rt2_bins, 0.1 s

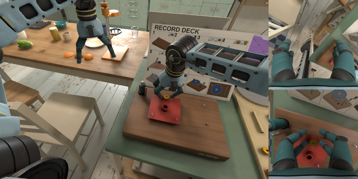R 523 90 87, 18 9 -98, 48 -88 1, 31, tips 19 -24 131, 19 24 131, -19 24 131, -19 -24 131. L 468 379 214, -1 0 -100, 71 -70 -1, 112, tips 19 66 131, 19 -66 131, -19 -66 131, -19 66 131. Base. Camera 126 38 492, 62 31 -72, 45 -89 0

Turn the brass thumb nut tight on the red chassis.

0 126 130 127 128 128 167 183 128 128 128 128 128 128 128 128 128 128 128 128 128 128 128 128 128 128 0 128 128 128 128 128 128 128 128 128 128 128 128 128 128 128
